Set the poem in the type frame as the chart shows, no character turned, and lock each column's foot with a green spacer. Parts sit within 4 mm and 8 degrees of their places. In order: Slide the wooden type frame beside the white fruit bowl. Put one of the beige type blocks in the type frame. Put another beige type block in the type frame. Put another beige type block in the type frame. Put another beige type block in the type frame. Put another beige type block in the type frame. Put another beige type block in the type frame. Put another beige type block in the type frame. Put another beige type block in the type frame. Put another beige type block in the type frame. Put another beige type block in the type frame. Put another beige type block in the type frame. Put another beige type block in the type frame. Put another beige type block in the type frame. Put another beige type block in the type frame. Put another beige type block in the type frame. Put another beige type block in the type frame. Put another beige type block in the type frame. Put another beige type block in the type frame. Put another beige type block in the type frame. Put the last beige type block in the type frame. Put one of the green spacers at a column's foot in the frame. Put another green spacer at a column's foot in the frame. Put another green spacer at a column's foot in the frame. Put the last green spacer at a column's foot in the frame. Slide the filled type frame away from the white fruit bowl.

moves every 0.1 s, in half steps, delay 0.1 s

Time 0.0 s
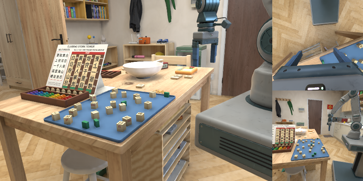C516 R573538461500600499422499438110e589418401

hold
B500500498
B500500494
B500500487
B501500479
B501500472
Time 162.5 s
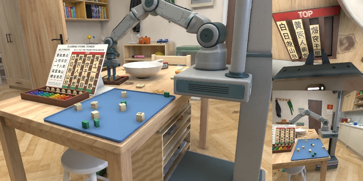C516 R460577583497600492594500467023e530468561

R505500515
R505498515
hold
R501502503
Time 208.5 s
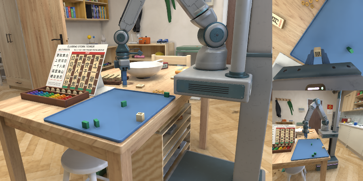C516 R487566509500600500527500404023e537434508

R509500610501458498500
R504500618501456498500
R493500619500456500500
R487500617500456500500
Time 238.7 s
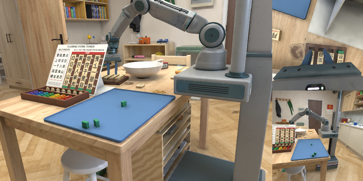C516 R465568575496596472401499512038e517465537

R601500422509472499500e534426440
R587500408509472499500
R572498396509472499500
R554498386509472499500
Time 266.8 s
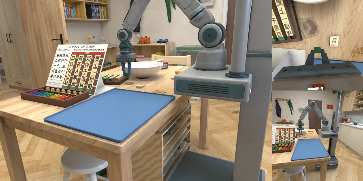C516 R484566558500600500594500465023e538441538

R419510577500496500500
R426514552502496501500
R442514530
R465512515502498501500e476528502
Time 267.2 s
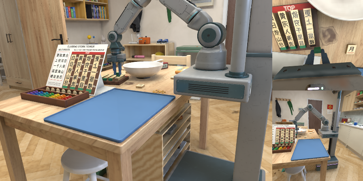C516 R469568570500600500595499467023e530452545

R485506507e488512498
Re496502499
hold
hold
hold
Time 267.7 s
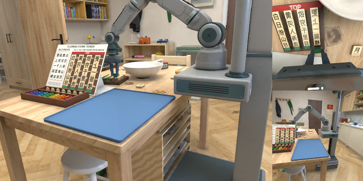C516 R467569571500600500595500468023e528454544

R501510498
R502522501
R501526503
R501522504
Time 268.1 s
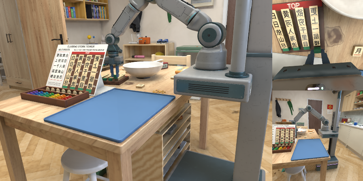C516 R467573571500600500595500468023e527455545

R501522503
R501522503
R501518503
R501514503
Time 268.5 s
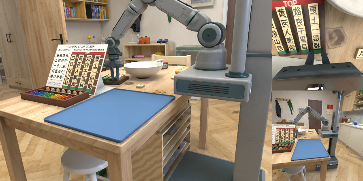C516 R467577572500600500595500468023e526457546

hold
R500502500
hold
hold
R500500500500498500510
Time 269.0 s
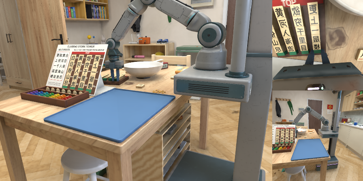C516 R467578572500600500595500468023e526459546

R500500500500498500508
R500500500500500500500
hold
R500488500
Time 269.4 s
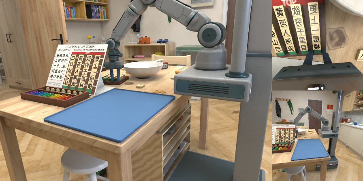C516 R467578572500600500595500468031e526459546

R500468500
R503456499500496500500
R503458499500488500500
R504470499503470499540
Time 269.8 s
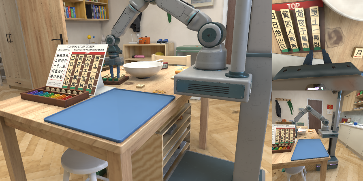C516 R468572572500600500595500470031e528455546

R507482498504450499540
R510492495506434500540
R512498496506426500500
R510506495506432500500
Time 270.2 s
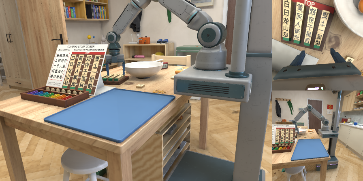C516 R470568571499600504599500515088e532451547

R508516496504446499500
R505528498504464501500
R504542501502480501500e488518504
R501546503500492500500
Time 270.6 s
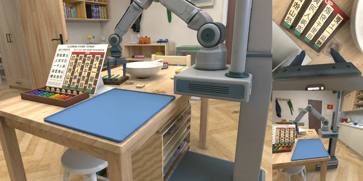C516 R471574571497600506590500543088e532453549

R497544503500498500500
R497532503
R499522504
R499512504
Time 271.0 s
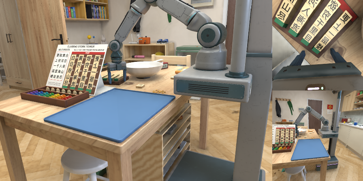C516 R470581572497600506590500544088e529458550

hold
hold
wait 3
R498500506
R496500511
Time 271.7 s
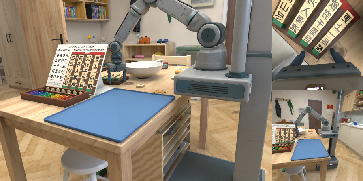C516 R470582572497600506590500544088e529458551

R493502514
R491500514
R487500519502500501500
R482500527503500503500
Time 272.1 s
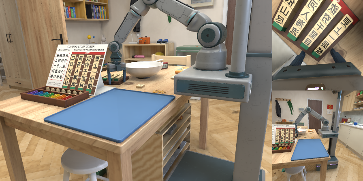C516 R469582574498600506590499544089e529460552

R479500535503502503497
R477500541
R475500544504502501509
R475498544504504501500
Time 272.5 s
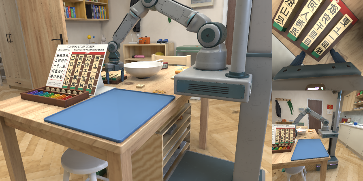C516 R465582581497600507590500543087e527464555

R476498542503504503500
R478500543
R479500546503502503500
R479500546504502501500
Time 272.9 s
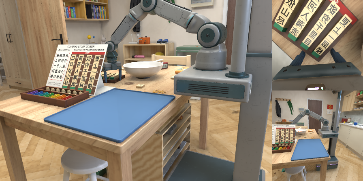C516 R460582589496600509591500541089e526470558

R479500546506504502500
R482500544
R484498545
R483498547504504501500
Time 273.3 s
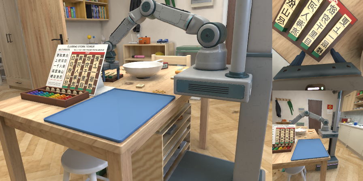C516 R456582597496599511592500540089e525476560

R483498547
R484500543503504503500
R486500546503502503500
R487500546504502501500
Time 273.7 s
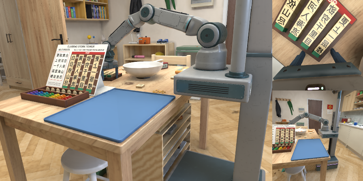C516 R453582605495599512593500538088e524481562

R487498546504504501500
R489498547
R490498545504502501500
R492500540504502501500
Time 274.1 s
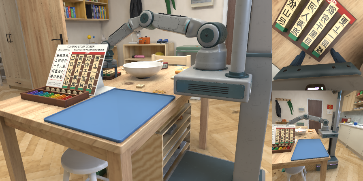C516 R450582615495599514593500536088e523491565

R493500531504502501500
R496500528
R497500520502502501500
R497500514
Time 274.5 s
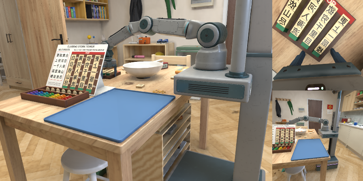C516 R449582621495599515593500536089e522497566

hold
R500500506
hold
hold
hold
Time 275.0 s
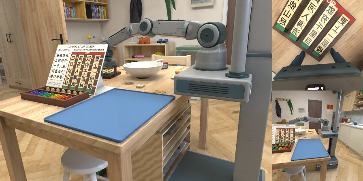C516 R449582622494599516594500535089e522499566

R501500496
R506496489
R509478480
R509456476
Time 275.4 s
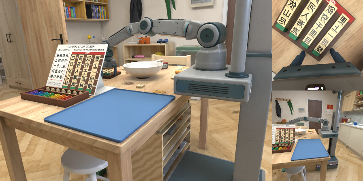C516 R450581621494599516594500535088e523493566

R510426474
R510406474
R511390474
R513388471
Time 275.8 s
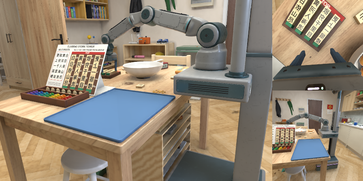C516 R452568617494598517594500535088e526480564

R530390470498500499500
R550398469494500498500
R572412465492500497500
R585430459491500497500
